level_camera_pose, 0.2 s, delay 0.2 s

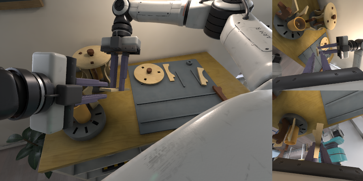R -65 325 287, -9 68 -73, 94 -17 -28, 21. L -98 269 227, 33 71 63, 9 -69 72, 23. Base. Head -32 50. Camera 534, 0 77 64, 100 0 0
R484581322491568427594483472021 L476567307533571563509431572023 B500500500 E500500

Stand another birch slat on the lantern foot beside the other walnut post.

R484581322491568427594483472000 L478572311531571563509431572023
